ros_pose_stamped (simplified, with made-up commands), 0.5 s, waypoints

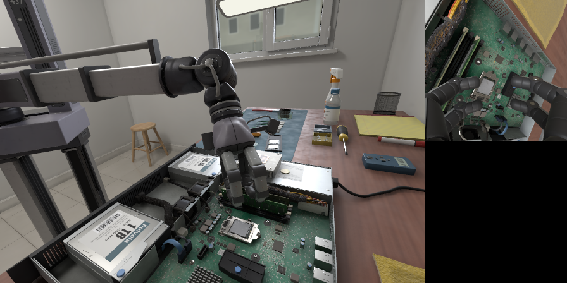R 655 673 824, 54 -2 -84, 83 -18 53, 41, tips 19 -28 131, 18 28 131, -18 28 131, -18 -28 131. Camera 894 562 1048, -90 23 -37, 28 96 -9
pose: {position: {x: 0.6554, y: 0.6727, z: 0.8240}, orientation: {x: 0.741, y: 0.610, z: 0.209, w: 0.188}}
gripper: {position: 0.0407}
thumb: {thumb_x: 0.0186, thumb_y: -0.0284, thumb_z: 0.1310}
index: {index_x: 0.0184, index_y: 0.0282, index_z: 0.1309}
middle: {middle_x: -0.0184, middle_y: 0.0282, middle_z: 0.1308}
ring: {ring_x: -0.0184, ring_y: -0.0283, ring_z: 0.1305}

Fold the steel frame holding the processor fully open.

pose: {position: {x: 0.6801, y: 0.6843, z: 0.8243}, orientation: {x: 0.852, y: 0.441, z: 0.280, w: -0.014}}
gripper: {position: 0.0406}
index: {index_x: 0.0184, index_y: 0.0283, index_z: 0.1308}
middle: {middle_x: -0.0184, middle_y: 0.0281, middle_z: 0.1307}
ring: {ring_x: -0.0184, ring_y: -0.0284, ring_z: 0.1304}
